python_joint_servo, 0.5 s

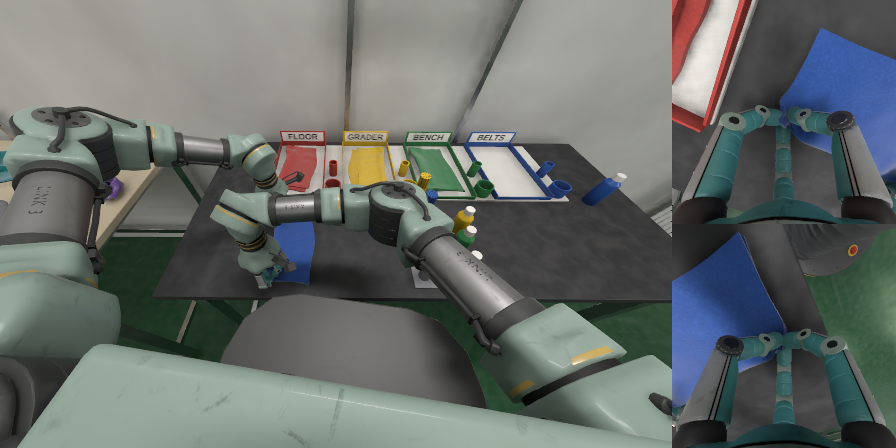R joints 75 -22 -96 78 -134 107 117, 326 219 836, -6 -3 -100, -63 78 1, 2, tips 0 -9 142, 7 3 141, -8 5 142. L joints 95 41 -119 95 -112 70 -76, 536 251 837, 10 -4 -99, -36 -93 0, 5, tips 0 12 143, 7 -4 140, -10 -7 143. Torso joints 357. Base. Head 8 52. Camera 99 14 1384, 61 8 -79, 14 -99 0
right.servo_j([1.313, -0.376, -1.668, 1.360, -2.339, 1.865, 2.048])
right.gripper.move(0.002)
right.move_thumb(0.000, -0.009, 0.142)
right.move_index(0.007, 0.003, 0.141)
right.move_middle(-0.008, 0.005, 0.142)
left.servo_j([1.661, 0.723, -2.070, 1.666, -1.950, 1.217, -1.326])
left.gripper.move(0.005)
left.move_thumb(0.000, 0.012, 0.143)
left.move_index(0.007, -0.004, 0.140)
left.move_middle(-0.010, -0.007, 0.143)
torso.move(0.357)
base.move(0.000, 0.000, 0.000)
head.move(0.141, 0.908)

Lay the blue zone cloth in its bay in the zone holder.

right.servo_j([1.313, -0.360, -1.670, 1.367, -2.338, 1.862, 2.043])
right.gripper.move(0.001)
right.move_thumb(0.000, 0.003, 0.135)
right.move_index(-0.010, -0.006, 0.130)
right.move_middle(0.010, -0.006, 0.130)
left.servo_j([1.655, 0.713, -2.069, 1.671, -1.955, 1.215, -1.309])
left.gripper.move(0.000)
left.move_thumb(0.000, -0.001, 0.136)
left.move_index(-0.008, 0.005, 0.131)
left.move_middle(0.009, 0.005, 0.130)
